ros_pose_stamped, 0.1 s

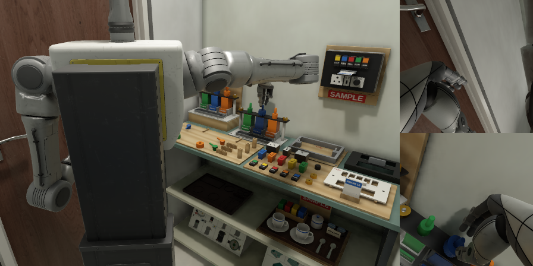R 680 -578 194, 0 0 -100, 78 -63 0, 28, tips 15 29 134, 26 73 136, 7 73 135, -11 44 69. L 204 318 441, -28 33 90, 0 -94 35, 104, tips 9 10 133, 25 -112 135, 6 -113 135, -11 -113 131. Base. Camera -701 -160 612, 92 -5 -39, -6 -100 0
right_pose: {position: {x: 0.6796, y: -0.5775, z: 0.1936}, orientation: {x: 0.903, y: 0.430, z: 0.001, w: 0.002}}
right_gripper: {position: 0.0275}
right_thumb: {thumb_x: 0.0150, thumb_y: 0.0289, thumb_z: 0.1340}
right_index: {index_x: 0.0259, index_y: 0.0726, index_z: 0.1358}
right_middle: {middle_x: 0.0066, middle_y: 0.0728, middle_z: 0.1354}
right_ring: {ring_x: -0.0107, ring_y: 0.0442, ring_z: 0.0688}
left_pose: {position: {x: 0.2043, y: 0.3176, z: 0.4414}, orientation: {x: 0.141, y: -0.175, z: -0.974, w: 0.027}}
left_gripper: {position: 0.1037}
left_thumb: {thumb_x: 0.0088, thumb_y: 0.0100, thumb_z: 0.1331}
left_index: {index_x: 0.0249, index_y: -0.1124, index_z: 0.1349}
left_middle: {middle_x: 0.0065, middle_y: -0.1126, middle_z: 0.1353}
left_ring: {ring_x: -0.0114, ring_y: -0.1132, ring_z: 0.1313}
base: {forward: 0.0000, left: 0.0000, turn_left: 0.000}

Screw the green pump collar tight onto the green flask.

right_pose: {position: {x: 0.6795, y: -0.5625, z: 0.2112}, orientation: {x: 0.903, y: 0.429, z: 0.000, w: 0.001}}
right_gripper: {position: 0.0422}
right_thumb: {thumb_x: 0.0140, thumb_y: 0.0200, thumb_z: 0.1340}
right_index: {index_x: 0.0259, index_y: 0.0816, index_z: 0.1358}
right_middle: {middle_x: 0.0066, middle_y: 0.0818, middle_z: 0.1354}
right_ring: {ring_x: -0.0107, ring_y: 0.0439, ring_z: 0.0706}
left_pose: {position: {x: 0.2040, y: 0.3174, z: 0.4412}, orientation: {x: 0.141, y: -0.175, z: -0.974, w: 0.027}}
